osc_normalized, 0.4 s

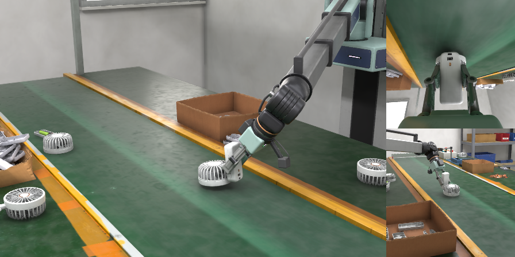R 916 434 70, 22 -57 -79, 93 36 0, 41. Camera 1655 1448 558, -50 -82 -30, -85 52 -1

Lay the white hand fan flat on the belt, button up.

[-0.003, 0.008, 0.189, 0.420, 0.163, 0.001, 0.35]
